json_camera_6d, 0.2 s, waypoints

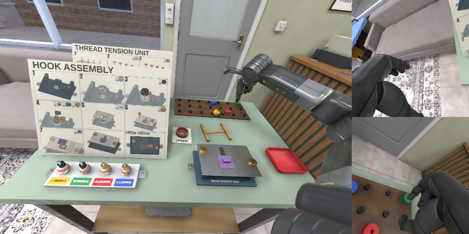R 315 -101 671, 3 74 67, 35 -64 68, 22, tips 15 21 124, 15 73 125, 6 43 74, -10 40 66, -21 39 60. L -496 26 69, -8 76 64, 48 59 -65, 96, tips 15 12 123, 21 -106 124, 4 -106 125, -13 -107 122, -28 -104 102. Base. Head -29 32. Camera 415, 8 -76 -64
{"right": {"position": [0.315, -0.101, 0.671], "rotation": [-0.937, -0.214, 0.277, 0.349, -0.641, 0.684], "gripper": 0.022, "thumb": [0.015, 0.021, 0.124], "index": [0.015, 0.073, 0.125], "middle": [0.006, 0.043, 0.074], "ring": [-0.010, 0.040, 0.066], "little": [-0.021, 0.039, 0.060]}, "left": {"position": [-0.496, 0.026, 0.069], "rotation": [0.875, -0.258, 0.411, 0.479, 0.594, -0.647], "gripper": 0.096, "thumb": [0.015, 0.012, 0.123], "index": [0.021, -0.106, 0.124], "middle": [0.004, -0.106, 0.125], "ring": [-0.013, -0.107, 0.122], "little": [-0.028, -0.104, 0.102]}, "base": [0.000, 0.000, 0.000], "head": [-0.505, 0.560]}

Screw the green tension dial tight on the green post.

{"right": {"position": [0.346, -0.106, 0.709], "rotation": [-0.910, -0.290, 0.297, 0.414, -0.600, 0.684], "gripper": 0.022, "thumb": [0.016, 0.022, 0.124], "index": [0.015, 0.072, 0.125], "middle": [0.006, 0.044, 0.074], "ring": [-0.010, 0.041, 0.066], "little": [-0.021, 0.039, 0.059]}, "left": {"position": [-0.496, 0.026, 0.070], "rotation": [0.875, -0.259, 0.410, 0.479, 0.593, -0.647], "gripper": 0.096, "thumb": [0.015, 0.012, 0.123], "index": [0.021, -0.106, 0.124], "middle": [0.004, -0.106, 0.125], "ring": [-0.013, -0.107, 0.122], "little": [-0.028, -0.104, 0.102]}, "base": [0.000, 0.000, 0.000], "head": [-0.504, 0.560]}
